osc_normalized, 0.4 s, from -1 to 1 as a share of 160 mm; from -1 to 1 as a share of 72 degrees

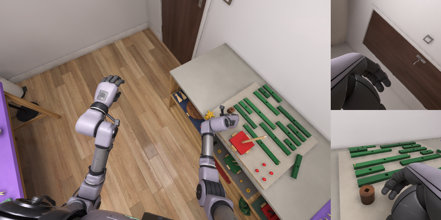R 570 -307 87, 53 5 -85, 9 -100 0, 53, tips 15 13 124, 24 81 125, 5 81 125, -11 40 66, -27 38 60. L 478 295 345, 69 8 -72, -73 12 -67, 42, tips 15 -18 124, 23 -76 125, 5 -75 125, -13 -76 122, -34 -76 109. Base. Head 13 69. Camera 214 13 882, 35 8 -93, 23 -97 0

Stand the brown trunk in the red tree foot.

[0.086, -0.177, -0.008, 0.000, 0.001, 0.184, -0.11, 0.000, 0.000, 0.000, 0.000, 0.000, 0.000, 0.000, 0.000, 0.000, 0.000, 0.000, 0.000, 0.000, 0.000, 0.000, 0.000, 0.000, 0.000, 0.000, 0.000, 0.000, 0.12, 0.000, 0.000, 0.000, 0.000, 0.000, 0.000, 0.000, 0.000, 0.000, 0.000, 0.000, 0.000, 0.000, 0.000, 0.000, 0.000, 0.000, 0.000, 0.000, 0.000]
